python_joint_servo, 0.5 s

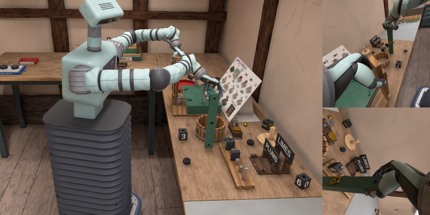R joints 100 17 -78 73 77 -115 93, 598 19 1074, 24 -53 -81, 97 19 16, 35, tips 12 10 105, 16 57 105, 3 58 105. L joints -6 88 23 114 139 -77 31, 377 343 1090, -21 -44 -87, -94 35 5, 28, tips 14 -16 104, 17 -55 105, 5 -59 105. Torso joints 272. Base. Camera 548 -1287 1689, -13 87 -47, 99 17 3
right.servo_j([1.746, 0.297, -1.369, 1.268, 1.349, -2.001, 1.628])
right.gripper.move(0.035)
right.move_thumb(0.012, 0.010, 0.105)
right.move_index(0.016, 0.057, 0.105)
right.move_middle(0.003, 0.058, 0.105)
left.servo_j([-0.100, 1.534, 0.401, 1.997, 2.424, -1.342, 0.544])
left.gripper.move(0.028)
left.move_thumb(0.014, -0.016, 0.104)
left.move_index(0.017, -0.055, 0.105)
left.move_middle(0.005, -0.059, 0.105)
torso.move(0.272)
base.move(0.000, 0.000, 0.000)

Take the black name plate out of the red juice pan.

right.servo_j([1.725, 0.293, -1.380, 1.273, 1.329, -1.991, 1.639])
right.gripper.move(0.020)
right.move_thumb(0.013, 0.046, 0.094)
right.move_index(0.017, 0.037, 0.097)
right.move_middle(0.004, 0.047, 0.101)
left.servo_j([-0.102, 1.534, 0.404, 1.998, 2.424, -1.343, 0.545])
left.gripper.move(0.013)
left.move_thumb(0.015, -0.036, 0.099)
left.move_index(0.016, -0.047, 0.103)
left.move_middle(0.004, -0.048, 0.101)
